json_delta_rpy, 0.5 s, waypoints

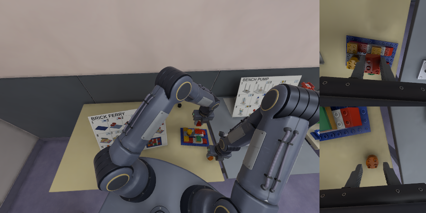R 339 -207 48, 0 0 -100, 21 -98 0, 46. L 485 -75 132, 0 0 -100, 36 -93 0, 31. Base. Camera 42 25 828, 55 21 -81, 35 -94 0

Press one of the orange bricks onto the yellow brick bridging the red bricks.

{"right": {"position": {"x": 0.1, "y": 0.0, "z": -0.1}}, "left": {"position": {"x": -4.4, "y": -15.4, "z": -10.1}, "rotation": {"roll": -0.3, "pitch": -0.1, "yaw": -4.3}, "grip": 0.19}, "base": {"forward": -0.1, "left": -0.1, "turn_left": 0.0}}
